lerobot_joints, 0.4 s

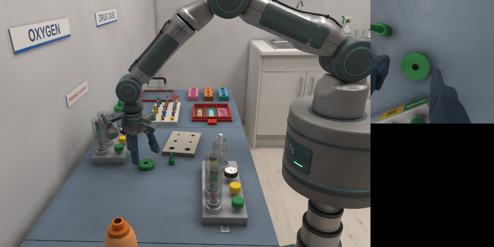R joints 11 59 78 0 44 48, 674 -127 43, -1 0 -100, 85 52 -1, 72. Torso joints 239. Base. Camera 722 763 549, -22 -89 -40, -97 24 -2
{"j1.pos": 11.1, "j2.pos": 59.1, "j3.pos": 77.6, "j4.pos": -0.3, "j5.pos": 43.5, "j6.pos": 47.5, "grip.pos": 80, "t1.pos": 238.5, "forward.pos": 0.0, "left.pos": 0.0, "turn_left.pos": 0.0}

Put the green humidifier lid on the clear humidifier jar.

{"j1.pos": 11.3, "j2.pos": 60.6, "j3.pos": 77.9, "j4.pos": 0.3, "j5.pos": 41.5, "j6.pos": 46.8, "grip.pos": 74, "t1.pos": 238.5, "forward.pos": 0.0, "left.pos": 0.1, "turn_left.pos": 0.0}
